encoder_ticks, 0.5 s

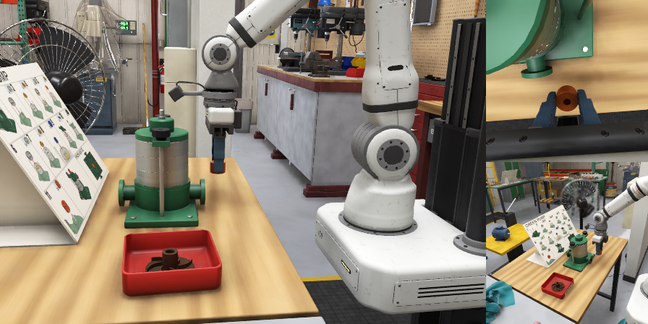R joints 7 0 131 0 48 -7, 421 -42 78, 0 0 -100, 0 -100 0, 31. Torso joints 370. Camera 516 869 319, -16 -96 -25, -99 15 3
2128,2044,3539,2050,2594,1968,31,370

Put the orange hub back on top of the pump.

2094,2014,3357,2049,2808,2003,0,370
